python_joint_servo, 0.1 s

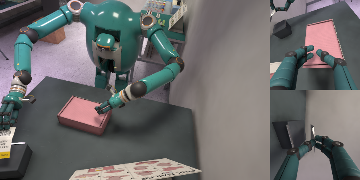R joints 68 48 -67 68 1 -15 81, 761 -201 971, 92 29 -27, 25 9 96, 0, tips 0 -6 146, 12 7 146, -12 6 147. L joints 61 53 -51 84 110 -57 15, 542 102 938, 12 -74 -66, -95 10 -29, 6, tips 0 12 145, 12 -11 146, -12 -11 147. Torso joints 486. Base. Camera 1017 300 1558, -73 -6 -68, -19 97 12
right.servo_j([1.186, 0.839, -1.175, 1.189, 0.020, -0.264, 1.419])
right.gripper.move(0.000)
right.move_thumb(0.000, -0.006, 0.146)
right.move_index(0.012, 0.007, 0.146)
right.move_middle(-0.012, 0.006, 0.147)
left.servo_j([1.070, 0.927, -0.885, 1.465, 1.914, -0.995, 0.254])
left.gripper.move(0.006)
left.move_thumb(0.000, 0.012, 0.145)
left.move_index(0.012, -0.011, 0.146)
left.move_middle(-0.012, -0.011, 0.147)
torso.move(0.486)
base.move(0.000, 0.000, 0.000)

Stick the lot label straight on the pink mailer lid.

right.servo_j([1.142, 0.870, -1.152, 1.417, -0.033, -0.491, 1.460])
right.move_thumb(0.000, 0.003, 0.141)
right.move_index(0.012, 0.002, 0.144)
right.move_middle(-0.012, -0.002, 0.144)
left.servo_j([1.070, 0.929, -0.884, 1.467, 1.914, -0.995, 0.256])
left.move_index(0.012, -0.011, 0.147)
